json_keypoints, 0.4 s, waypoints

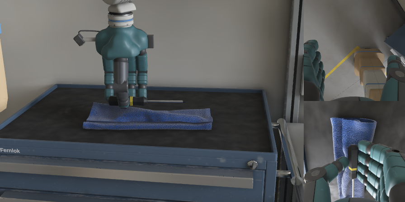R 315 -564 75, 4 -3 -100, 80 -60 5, 19, tips 0 -26 179, 43 19 183, 14 19 183, -14 19 183, -43 19 183. L 651 241 98, 0 0 -100, 0 -100 0, 156, tips 0 97 180, 43 -93 183, 14 -93 183, -14 -93 183, -43 -93 183. Camera -586 -41 407, 79 -53 -32, -57 -82 -3
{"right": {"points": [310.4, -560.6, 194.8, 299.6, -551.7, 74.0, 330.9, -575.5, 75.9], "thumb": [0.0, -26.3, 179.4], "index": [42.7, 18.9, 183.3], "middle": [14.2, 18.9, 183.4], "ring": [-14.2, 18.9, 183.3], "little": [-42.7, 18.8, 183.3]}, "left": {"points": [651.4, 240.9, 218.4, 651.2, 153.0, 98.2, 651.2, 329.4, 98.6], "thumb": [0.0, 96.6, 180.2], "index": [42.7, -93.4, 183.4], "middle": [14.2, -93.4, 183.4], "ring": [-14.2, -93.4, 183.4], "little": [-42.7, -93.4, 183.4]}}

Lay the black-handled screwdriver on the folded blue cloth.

{"right": {"points": [310.0, -558.9, 190.9, 304.9, -555.0, 70.4, 324.7, -569.8, 71.7], "thumb": [0.0, 1.5, 167.4], "index": [42.7, 6.3, 178.7], "middle": [14.2, 6.3, 178.7], "ring": [-14.2, 6.3, 178.7], "little": [-42.7, 6.3, 178.7]}, "left": {"points": [651.6, 240.8, 218.5, 651.3, 152.9, 98.3, 651.3, 329.3, 98.8]}}
